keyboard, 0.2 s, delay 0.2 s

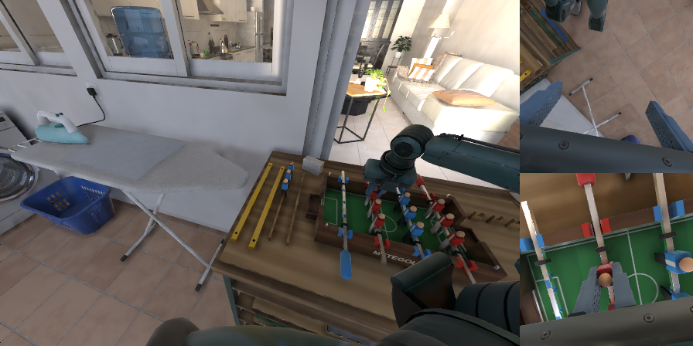R 349 400 417, 8 97 25, 95 0 -31, 16. L -303 88 47, 0 100 0, -93 0 -38, 110. Base. Head -22 38. Camera 482, 0 61 79, 100 0 0

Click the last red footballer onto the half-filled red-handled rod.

R> z14
